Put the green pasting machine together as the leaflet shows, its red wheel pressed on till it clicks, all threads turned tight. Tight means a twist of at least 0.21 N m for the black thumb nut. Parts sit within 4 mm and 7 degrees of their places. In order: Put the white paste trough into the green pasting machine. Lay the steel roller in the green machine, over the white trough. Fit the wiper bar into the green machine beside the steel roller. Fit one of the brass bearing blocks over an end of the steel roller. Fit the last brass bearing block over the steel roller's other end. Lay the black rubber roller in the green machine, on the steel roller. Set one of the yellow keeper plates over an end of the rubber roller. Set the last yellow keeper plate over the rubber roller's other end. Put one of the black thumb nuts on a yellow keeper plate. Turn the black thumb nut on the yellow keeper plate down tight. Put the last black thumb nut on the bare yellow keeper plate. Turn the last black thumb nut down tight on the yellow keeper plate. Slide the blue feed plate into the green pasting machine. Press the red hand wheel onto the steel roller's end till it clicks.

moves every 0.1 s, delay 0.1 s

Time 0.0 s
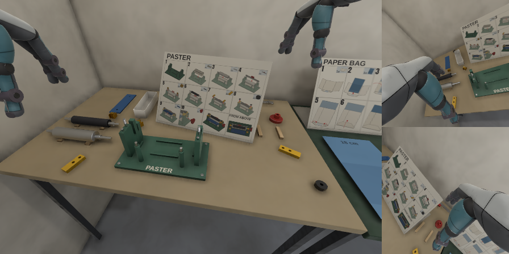C539 R579528372500600500489499599119t521486652i530630654m506630655e652475254 L424534325500600500512500401119t522514652i530370654m506370654e338527243 E493539

hold
R500497500 L500497500
R500491499e499491498 L500491499e503505508
R500483499e498482497 L500484499e505505511
R500477499501500500500e498476497 L500479499e506500512
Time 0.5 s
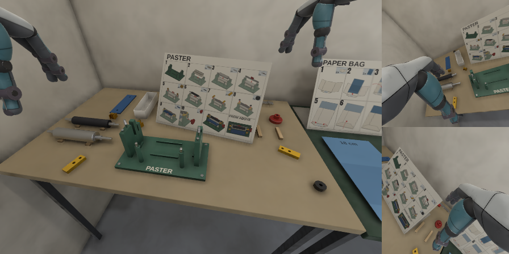C539 R579527372500600501488499599119t521486652i530630654m506630655e651476254 L424532325500600500512500401119t522514652i530370654m506370654e339530245 E493539

R500474499e497475497 L500474499e507495513
R500474500e497475498 L501474500e507492511
R500477501e497476499 L500477501500500500500e506490508
R500479501e498477498 L500479501e504489506
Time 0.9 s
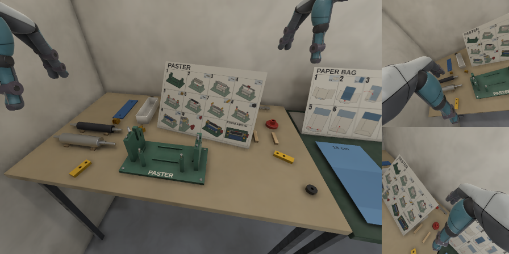C539 R579526375500600501489499599119t521486652i530630654m506630655e650475255 L423531327500600500512500401119t522514652i530370654m506370654e341538252 E493539

R500480500e498478498 L500480500e504488505
R500480499e498478498 L500479500e505488506
R500479500e498478499 L501479500e505488506
R500479501e498478499 L500480500e505489506
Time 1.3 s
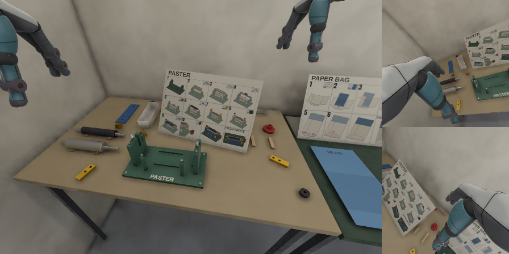C539 R579525377500600501488499599119t521486652i530630654m506630655e649474256 L423531329500600500512500401119t522514652i530370654m506370654e343542257 E493539

R500481501e498479499 L500482501e505490506
R500484500e498480500 L500484501e506492506
R500490501e499481501 L500489501e505495503
R500497501499500500500 Le504501503
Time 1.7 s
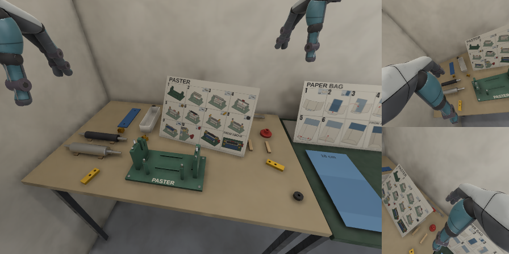C539 R578526379500600501489499599119t521486652i530630654m506630655e648474258 L423532331500600500512500401119t522514652i530370654m506370654e345546261 E493539

L500501501
R500502500
hold
hold
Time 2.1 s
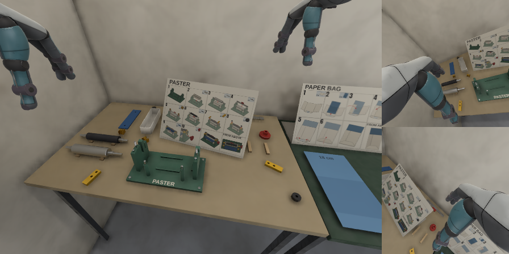C539 R578529380500600500489500599119t521486652i530630654m506630655e647473259 L423535332500600500512500401119t522514652i530370654m506370654e346549262 E493539

hold
R501499500
R502499500
R505499500501501500500
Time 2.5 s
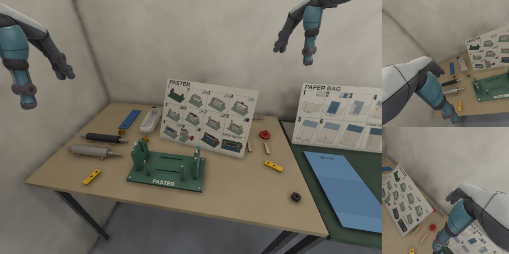C539 R579529380500600500489500599119t521486652i530630654m506630655e648473259 L423534332500600500512500401119t522514652i530370654m506370654e346549263 E493539

R507499499
R510499498501502500500
R512498498501502500500
R514498498502502500500e506504490
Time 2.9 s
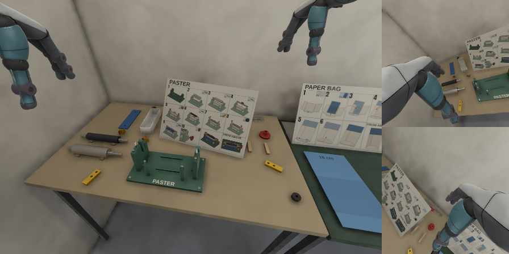C539 R582528379500600502491498600119t521486652i530630654m506630655e649475257 L423534332500600500512500401119t522514652i530370654m506370654e346549262 E493539

R517499497502502500500e507504489
R519499497502503500500e508506488
R520499497502503501500e509507488
R521500496502503501500e510509487
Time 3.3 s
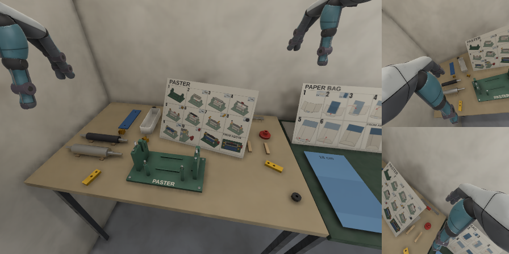C539 R589528378499600505494495600119t521486652i530630654m506630655e652476253 L423534332500600500512500401119t522514652i530370654m506370654e346549263 E493539

R523500495502504500500e511510486
R524502495502504500500e511511485
R524502495503504501500e511512484
R524503494503504501500e512515484
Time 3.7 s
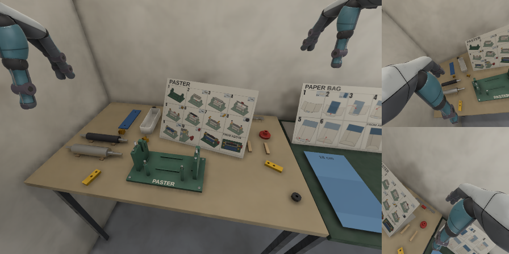C539 R599528376498600508500492600119t521486652i530630654m506630655e657481247 L423534332500600500512500401119t522514652i530370654m506370654e346549262 E493539

R524504494503504501500e512516485
R524505494503504501500e512517486
R523507494503504501500e512519486
R521509494502504501500e512521487
